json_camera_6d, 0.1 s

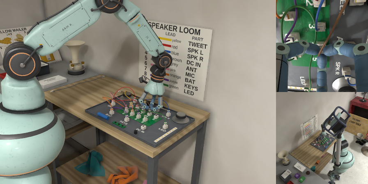R 56 81 1255, -19 90 39, 95 6 32, 7, tips 0 -13 133, 10 6 132, -9 5 132. Base. Camera 603, 2 -92 -39
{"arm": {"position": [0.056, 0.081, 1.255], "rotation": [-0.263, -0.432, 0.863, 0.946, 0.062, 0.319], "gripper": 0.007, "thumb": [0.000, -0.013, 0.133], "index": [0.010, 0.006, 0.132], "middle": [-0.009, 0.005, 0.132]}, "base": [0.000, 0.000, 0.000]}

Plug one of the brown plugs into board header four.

{"arm": {"position": [0.056, 0.081, 1.254], "rotation": [-0.262, -0.432, 0.863, 0.946, 0.062, 0.318], "gripper": 0.000, "thumb": [0.000, -0.008, 0.130], "index": [0.004, 0.002, 0.128], "middle": [-0.005, 0.002, 0.129]}, "base": [0.000, 0.000, 0.000]}
